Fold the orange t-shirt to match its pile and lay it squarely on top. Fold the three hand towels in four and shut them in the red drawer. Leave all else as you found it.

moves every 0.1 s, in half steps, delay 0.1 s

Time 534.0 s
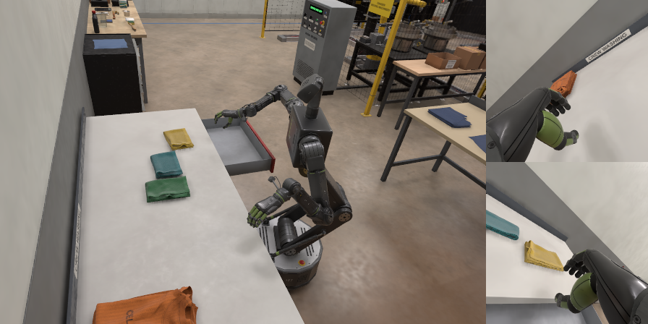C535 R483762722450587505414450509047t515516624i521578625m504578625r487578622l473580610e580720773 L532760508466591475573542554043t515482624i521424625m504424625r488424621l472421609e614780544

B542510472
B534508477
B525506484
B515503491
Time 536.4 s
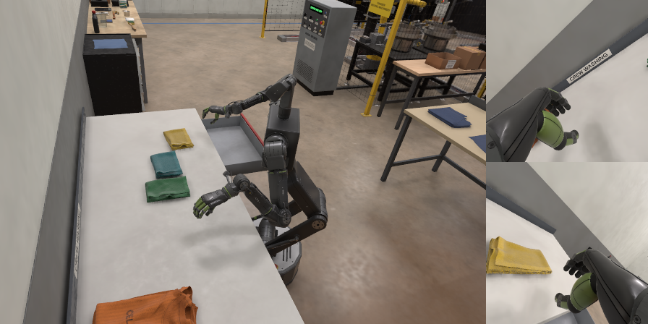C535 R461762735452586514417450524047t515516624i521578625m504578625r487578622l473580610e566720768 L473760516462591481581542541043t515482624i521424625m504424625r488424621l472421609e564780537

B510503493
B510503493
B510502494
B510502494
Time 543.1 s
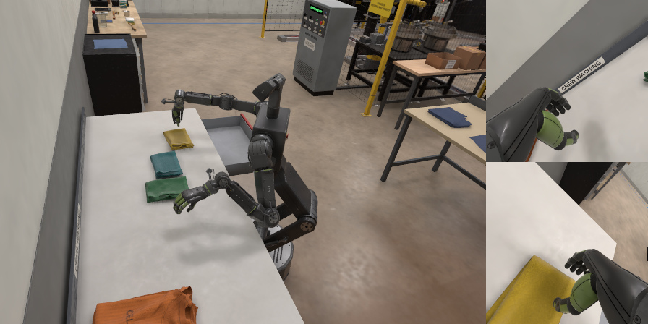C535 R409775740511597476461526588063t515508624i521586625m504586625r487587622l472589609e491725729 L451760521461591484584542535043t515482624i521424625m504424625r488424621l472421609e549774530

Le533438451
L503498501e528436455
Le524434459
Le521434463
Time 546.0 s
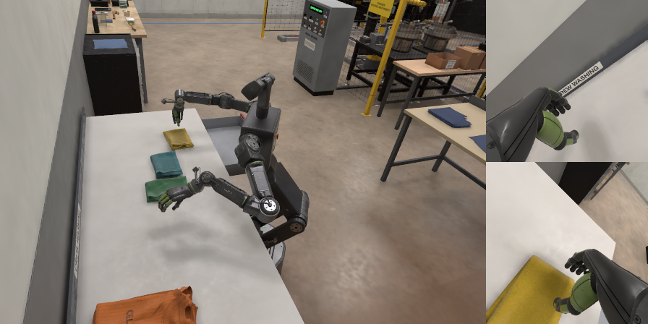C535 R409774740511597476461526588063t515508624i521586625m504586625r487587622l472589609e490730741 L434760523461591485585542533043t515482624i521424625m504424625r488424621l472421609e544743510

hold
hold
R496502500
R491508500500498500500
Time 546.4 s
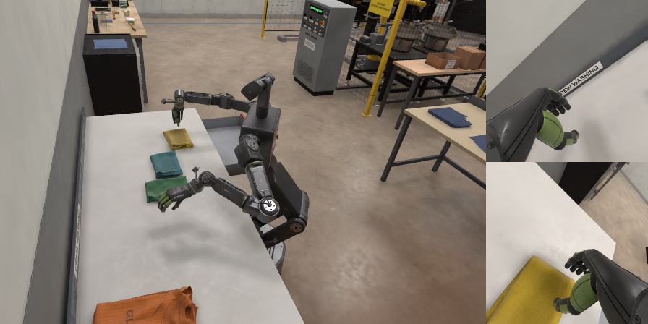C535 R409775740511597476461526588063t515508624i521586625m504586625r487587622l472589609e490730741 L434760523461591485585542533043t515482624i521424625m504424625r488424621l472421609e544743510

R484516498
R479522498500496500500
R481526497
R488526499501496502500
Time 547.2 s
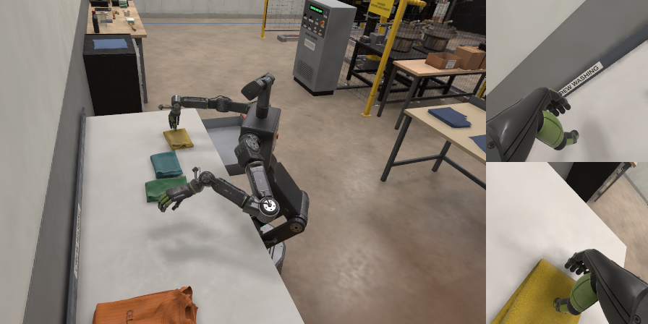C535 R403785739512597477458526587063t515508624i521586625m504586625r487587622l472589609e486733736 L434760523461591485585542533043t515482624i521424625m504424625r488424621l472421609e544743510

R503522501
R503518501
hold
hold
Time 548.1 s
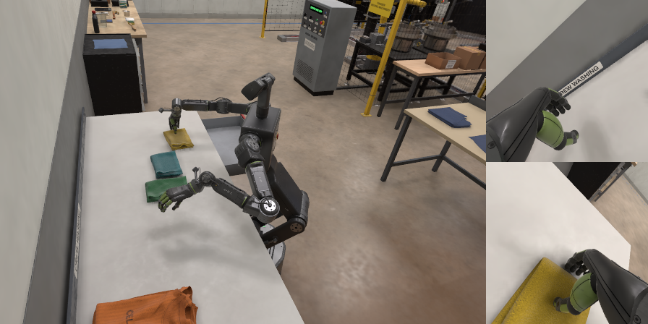C535 R403789739511597477458525587062t515509624i521585625m504586625r487585622l472586610e486735735 L434760523461591485585542533043t515482624i521424625m504424625r488424621l472421609e544743510

R505506496494500496500t501519497i500488499m500493499r500496500l500497500
R505504496494500496500t501520496i500488499m500491500r500495500l500495500
R505502496495500498500t501516496i500489499m500491500r500493500l500494500
R503500497495500498500t501512497i500491499m500492500r500492500l500492500
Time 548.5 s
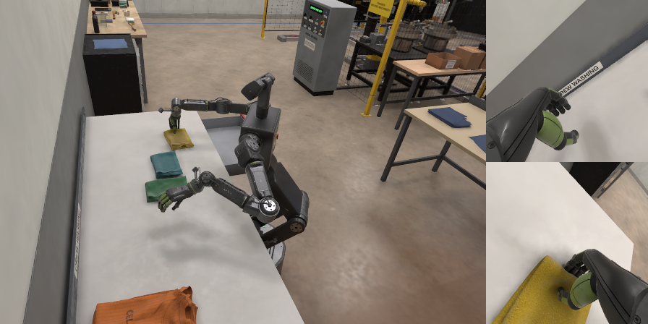C535 R404790738513596474458530586029t516530622i521571624m504578624r487577622l472579609e485735734 L434760523461591485585542533043t515482624i521424625m504424625r488424621l472421609e544743510

R504500498495500498500i500493499m500494500r500492500l500492500
R503498497495500498500t500506499i500494499m500495500r500494500l500494500
R504500498i500494499m500496500r500495500l500495500
R503500497496500500500t500506499i500494499m500496500r500496500
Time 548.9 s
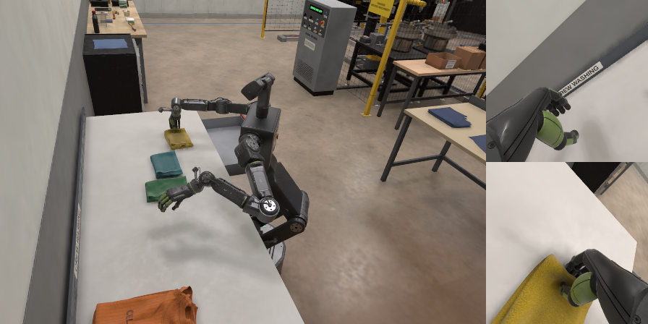C535 R404790737515594470459533585015t516537621i521565624m504569624r487568622l472570609e485735734 L434760523461591485585542533043t515482624i521424625m504424625r488424621l472421609e544743510

R505500496495500498500t501509497i500492498m500496499r500496500l500497500
Rt501510497i499492498m500496499l500497500
R504500498497500499500t501511496i499491498m500496499r500497500l500497500
R504500498495500498500t502511496
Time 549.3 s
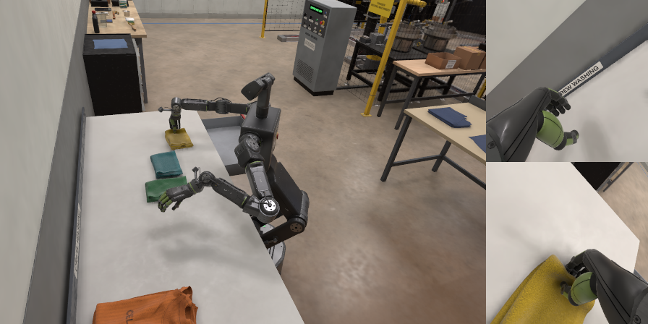C535 R405790736516593468459536584010t516539621i521563624m504565624r487564622l472566609e485735734 L434760523461591485585542533043t515482624i521424625m504424625r488424621l472421609e544743510

R504500498495500498500t502512496i500491498m501496499r500497500l500498500
R503500497
R505502496497500499500t502512496i500491498l500498500
R505502498495500498500t502513495i499490497m500496499r500498500
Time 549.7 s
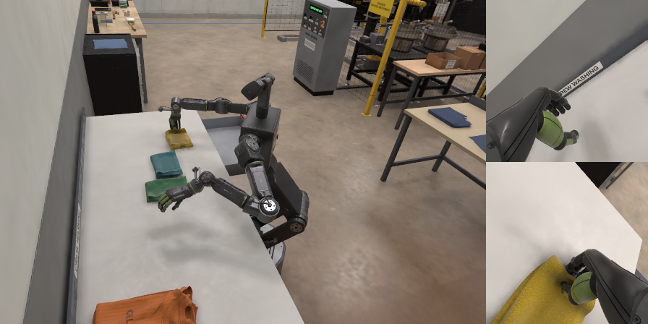C535 R405790735517592465460539583008t515540621i521562624m504564624r487561622l472563609e484735733 L434760523461591485585542533043t515482624i521424625m504424625r488424621l472421609e544743510

R504500498495500498500m500495499l501498500
R503500497497500497500
R502500499497500499500i500490497
Rt502514495i500489497r501499500
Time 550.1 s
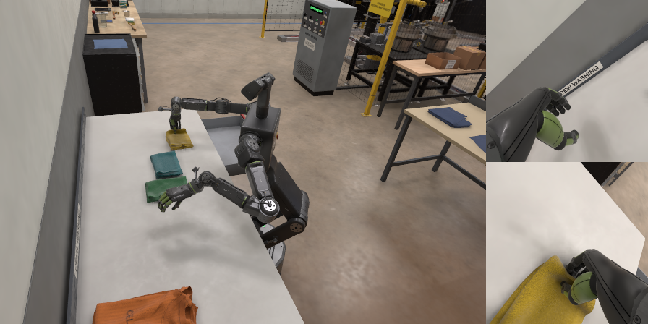C535 R405790735518591462460542582008t515539622i520561625m504563624r487560622l473561609e484735733 L434760523461591485585542533043t515482624i521424625m504424625r488424621l472421609e544743510

R503500501
Rm500495499r500498500l500499500
Rt502515494
Ri500489496
Rm500495498r500498499l500499500
Ri499488496
hold
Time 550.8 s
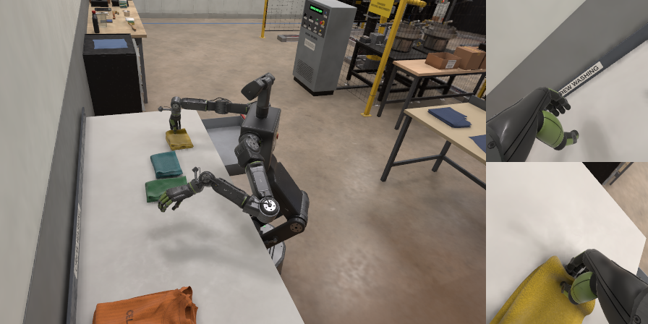C535 R405790734518591462460542582007t515539622i521561625m504562625r487558622l473559609e484735733 L434760523461591485585542533043t515482624i521424625m504424625r488424621l472421609e544743510

hold
R504490498t502516494m500495498
R505478496503500501500
R507462490503502503500
R507452486503502503500
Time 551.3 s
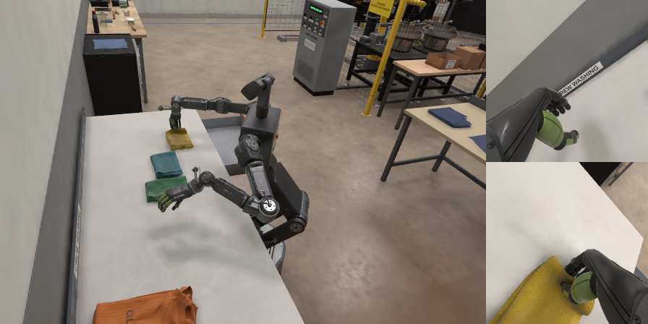C535 R406787734518591463460541582007t515539622i520561625m504562625r487558622l473559609e485734734 L434760523461591485585542533043t515482624i521424625m504424625r488424621l472421609e544743510

R509448485505502502500m500494498
R509448485505502502500e503478512
R510448483505502502500
R511450480505502502500l500499500
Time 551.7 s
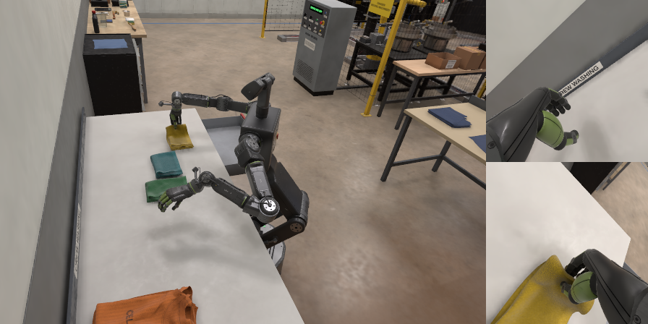C535 R407778731516593466461538584007t515539622i520561625m504562625r487558622l473559609e486731737 L434760523461591485585542533043t515482624i521424625m504424625r488424621l472421609e544743510

R513452479508502503500
R514452476508502503500
R515452474508502503500r500498500
R514452476508502503500
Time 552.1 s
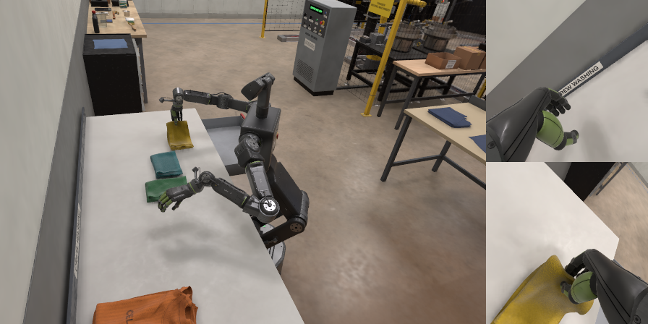C535 R410767725512595471462531587007t515540622i520561625m504562625r487558622l473558609e486728738 L434760523461591485585542533043t515482624i521424625m504424625r488424621l472421609e544743510

R514452478508502503500
R514452478508502503500
R516452482510502502500e497466503
R516452486511502504500e499454507
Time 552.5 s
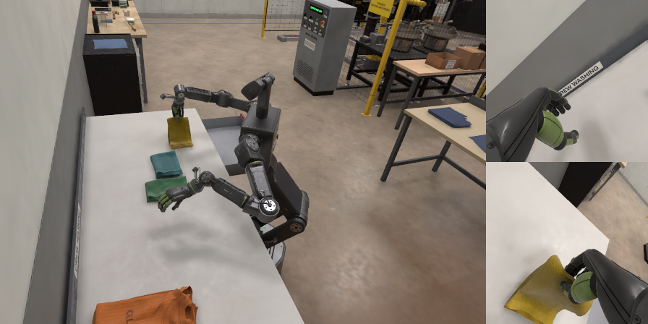C535 R412758721509597476462525589007t515540622i520561625m504562625r487557622l473558609e486725739 L434760523461591485585542533043t515482624i521424625m504424625r488424621l472421609e544743510

R518450492512504503500e507456510
R524450496512504503500e507458510
R529452501513504505500e509456511
R528454503513504505500e515456513
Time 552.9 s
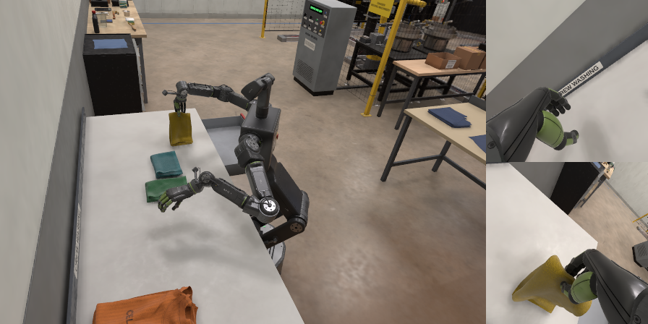C535 R416747719505599486464515592007t515540622i520561625m504562625r487557622l473558609e487716740 L434760523461591485585542533043t515482624i521424625m504424625r488424621l472421609e544743510

R524462505511504504500e510464509
R518472505507502501500e510476507
R511482504e506486504
hold
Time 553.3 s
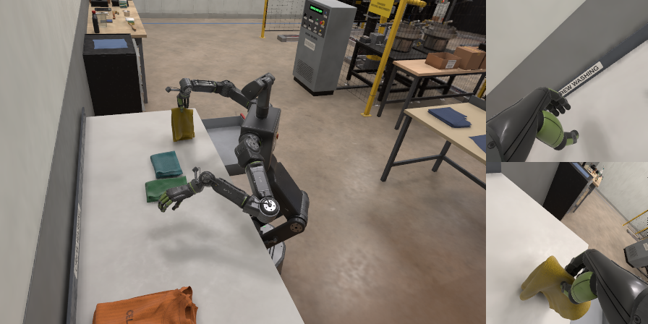C535 R421739720502600494466507594007t515540622i520561625m504562625r487557622l473558609e489708743 L434760523461591485585542533043t515482624i521424625m504424625r488424621l472421609e544743510

hold
hold
hold
hold
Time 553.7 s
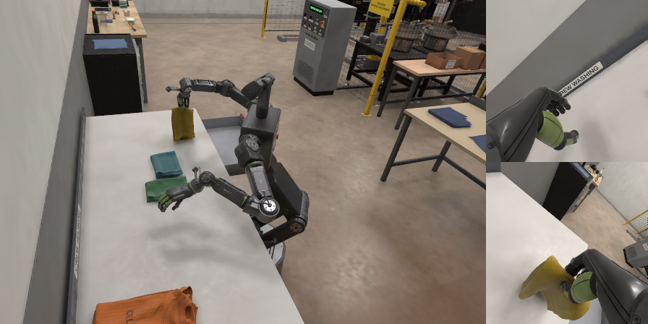C535 R421739720503600493466507594007t515540622i520561625m504562625r487557622l473558609e489708743 L434760523461591485585542533043t515482624i521424625m504424625r488424621l472421609e544743510

R501498502
hold
R501498502
hold
hold
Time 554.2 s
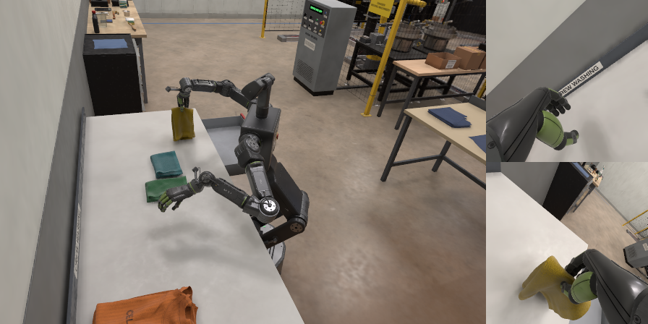C535 R420739720503600493466507594007t515540622i520561625m504562625r487557622l473558609e489708743 L434760523461591485585542533043t515482624i521424625m504424625r488424621l472421609e544743510

hold
hold
hold
hold
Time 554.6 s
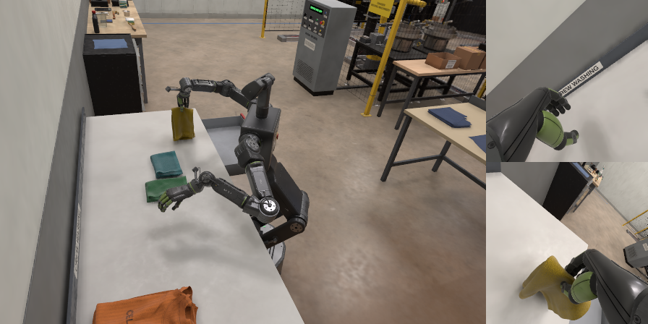C535 R420739720503600493466507594007t515540622i520561625m504562625r487557622l473558609e489708743 L434760523461591485585542533043t515482624i521424625m504424625r488424621l472421609e544743510

hold
hold
R513496505e510488509
R525492511501500502500e523476518
R540488517e536474528
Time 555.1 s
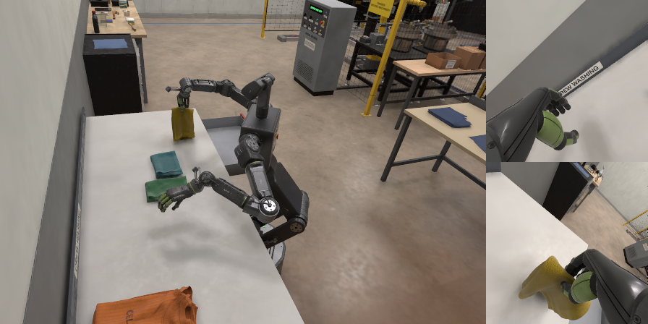C535 R421739721503600494466507594007t515540622i520561625m504562625r487557622l473558609e490707743 L434760523461591485585542533043t515482624i521424625m504424625r488424621l472421609e544743510

R550486519e542474530
R555486520502500499500e543476529
R554488522e545480528
R554490522502500499500i500487496e546478526
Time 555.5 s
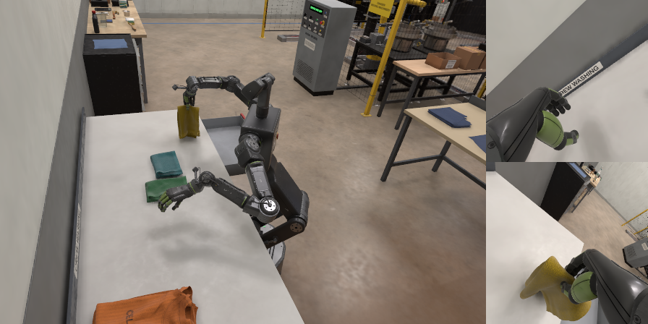C535 R429737724502600494466506594007t515540622i520561625m504562625r487557622l473558609e498701750 L434760523461591485585542533043t515482624i521424625m504424625r488424621l472421609e544743510

R553492521e551476526
R555492520501500502500e552478523
R555492520t502516494e553480521
R555494520502500499500e552484519
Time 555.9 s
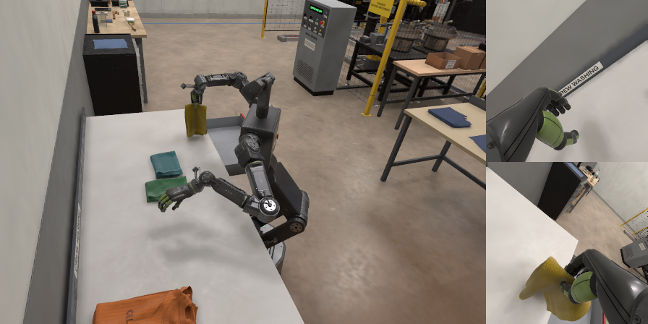C535 R442735729501600496465504594007t515540622i521561625m504562625r487557622l473558609e509697756 L434760523461591485585542533043t515482624i521424625m504424625r488424621l472421609e544743510

R553496521e551486517
R553498521e555486515
R555498522m501493497e557494516
R560500522t502517493l500499500e558510518
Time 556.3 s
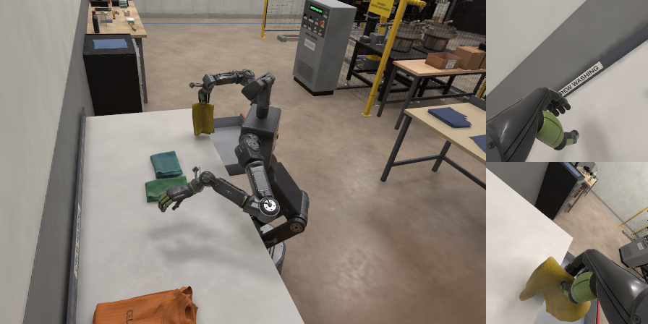C535 R453735734501600496465504594007t515540622i521561626m504562625r487557622l473558609e521693760 L434760523461591485584542533043t515482624i521424625m504424625r488424621l472421609e544743510

R562500523e561520519
R565502524497500499500e564526516
R565502524
R563504525
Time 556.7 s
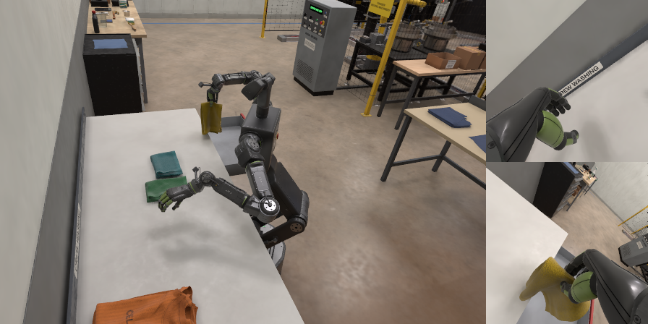C535 R467735738501600496465505594007t515540622i521561626m504562625r487557622l473557609e535697764 L434760523461591485584542533043t515482624i521424625m504424625r488424621l472421609e544743510

R558506523499500498500
R550506519
R542506516497502499500
R532510514
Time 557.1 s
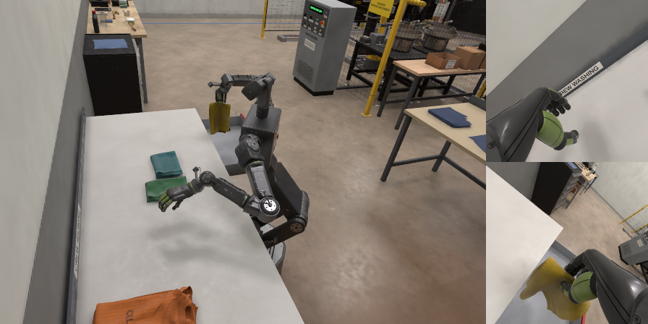C535 R480737743502600495466506594007t515540622i521561626m504562625r487557622l473557609e548705766 L434760523461591485584542533043t515482624i521424625m504424625r488424621l472421609e544743510

R523514512497500497500
R513526510494500496500
R508542509491500495500
R506556508491500495500
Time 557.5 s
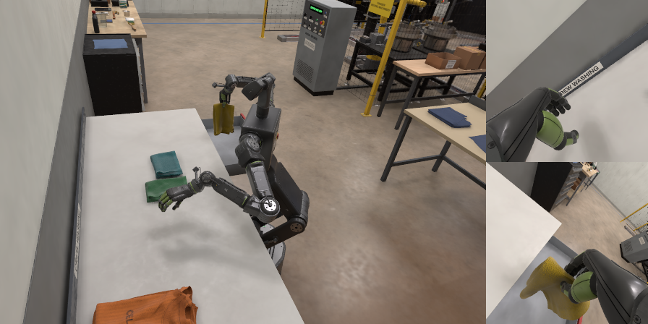C535 R485740746503600491466509594007t515540622i521561626m504562625r487557622l473557609e555710766 L434760523461591485584542533043t515482624i521424625m504424625r488424621l472421609e544743510

R503564507492500497500
R502564504492500497500
R500560504492500497500
R498558505493500499500
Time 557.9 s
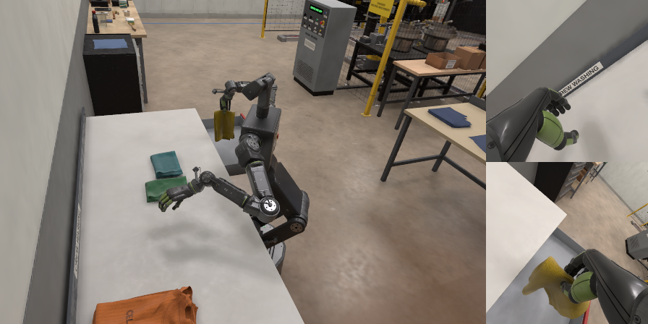C535 R486753747506599485466516593007t515540623i521561625m504562625r487557622l473557609e560714765 L434760523461591485584542533043t515482624i521424625m504424625r488424621l472421609e544743510

R495556504493500499500
R493554505492500497500
R492552508492500497500i499487496r500499500
R492542508493500499500
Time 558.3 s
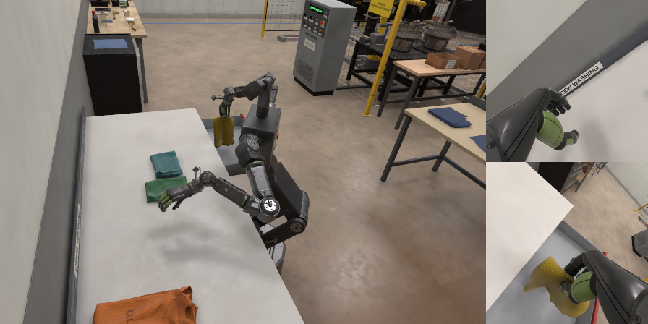C535 R486766748508597479467522592007t515539623i521561625m504562625r487556622l473557609e561715765 L434760523461591485584542533043t515482624i521424625m504424625r488424621l472421609e544743510

R493530505
R497516503m500493498r501499500
R498504501
hold
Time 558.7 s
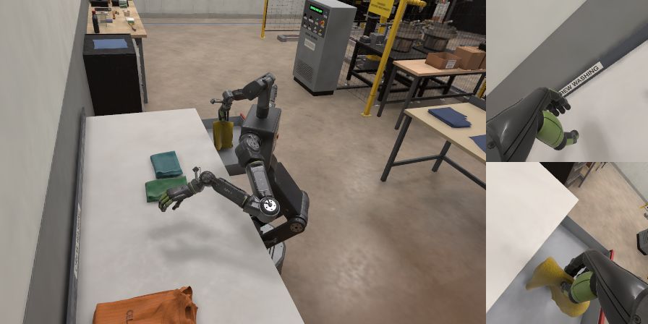C535 R485773749509597476467525591007t515539623i521560626m504562625r487556622l473557609e561715765 L434760523461591485584542533043t515482624i521424625m504424625r488424621l472421609e544743510

Ri500487495r500498499l500499500
Rm500493497
Rt503519492
R497498499r500499500
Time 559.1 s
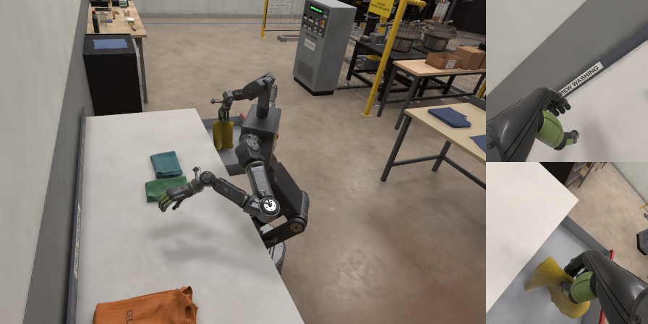C535 R485773749509597476467525591007t515539623i521560625m504561625r488555622l473556609e561715765 L434760523461591485584542533043t515482624i521424625m504424625r488424621l472421609e544743510

R495498498
hold
hold
hold
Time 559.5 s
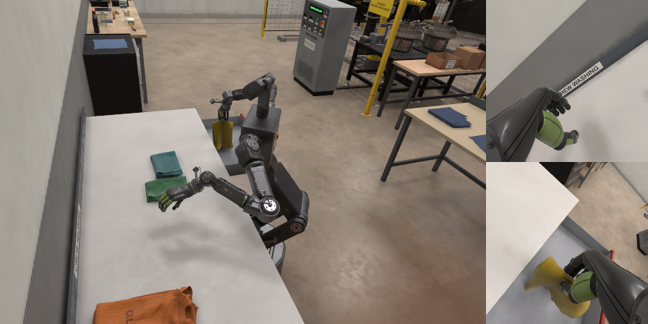C535 R484773748509597476467525591007t515539623i522560625m504561625r487555622l473556609e560715765 L434760523461591485584542533043t515482624i521424625m504424625r488424621l472421609e544743510

hold
hold
hold
hold
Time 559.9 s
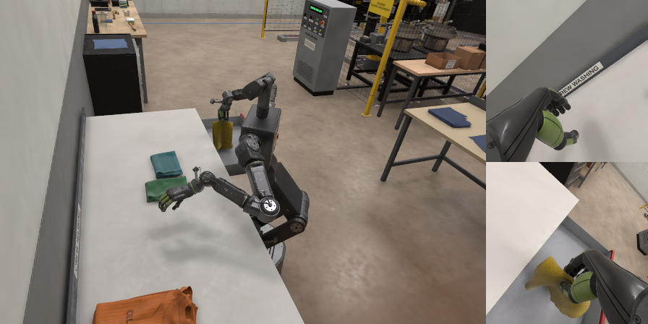C535 R484773748509597476467525591007t515539623i522560625m504561625r487555622l473556609e560715765 L434760523461591485584542533043t515482624i521424625m504424625r488424621l472421609e544743510

hold
hold
hold
hold
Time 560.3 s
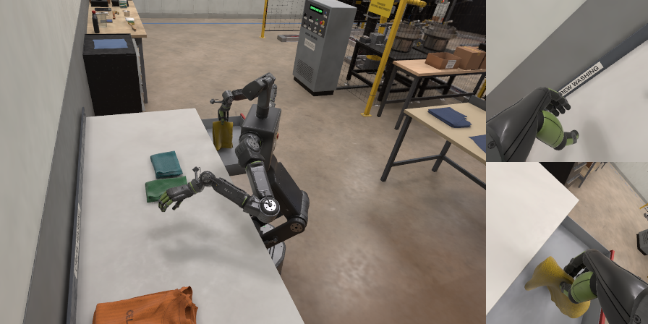C535 R484773748509597476467525591007t515539623i522560625m504561625r487555622l473556609e560715765 L434760523461591485584542533043t515482624i521424625m504424625r488424621l472421609e544743510

R495504509497500499500
R492510517495500498500
R488516527495500498500
R485520535493500499500
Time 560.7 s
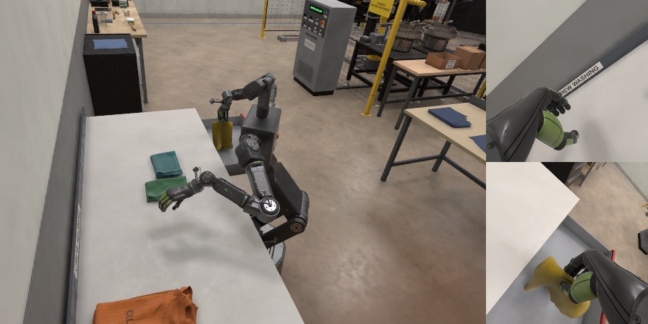C535 R484774750509596475467527591007t515539623i522560625m504561625r487555622l473556609e560715765 L434760523461591485584542533043t515482624i521424625m504424625r488424621l472421609e544743510

R484522538492500497500
R482522539492500497500
R481520537493500499500
R483520536495500498500
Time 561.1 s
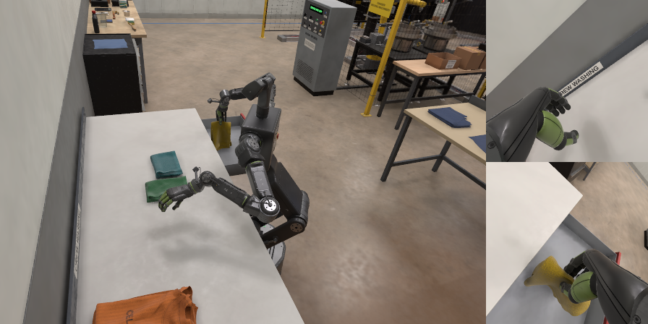C535 R480779758511594469468533589007t515539623i522560625m504561625r487555622l473556609e558715765 L434760523461591485584542533043t515482624i521424625m504424625r488424621l472421609e544743510

R484518538495500498500
R482518539
R483518540496500500500
R484518538495500498500
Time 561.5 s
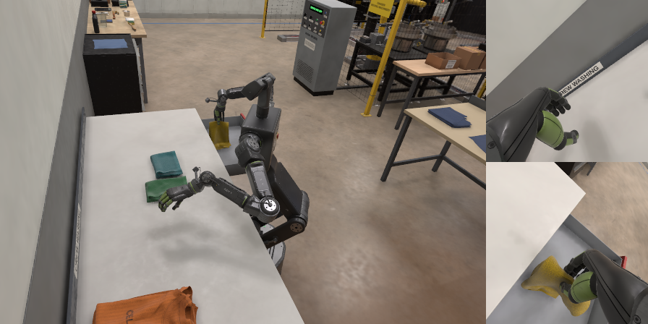C535 R477783765513593465468537587007t515538623i522559625m504561625r487555622l473556609e554714766 L434760523461591485584542533043t515482624i521424625m504424625r488424621l472421609e544743510

R484520538
R485522535497500499500e477494502
R487524534e472492501 Le500496500
R486526532497502499500
